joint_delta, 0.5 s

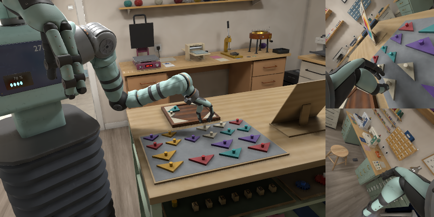R joints 122 48 -92 94 -116 87 -131, 503 -43 442, 0 0 -100, 100 0 0, 81, tips 13 -10 103, 18 89 104, 3 90 105. L joints -20 15 44 118 38 -93 55, 192 591 57, 0 1 -100, -43 -90 -1, 21, tips 13 -23 105, 20 -56 106, 5 -56 105. Torso joints 367. Base. Camera 830 -135 522, -73 57 -39, 64 77 -6

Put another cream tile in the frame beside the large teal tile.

L498499501501501501499499t500500500i500500500m500500501 B500500500
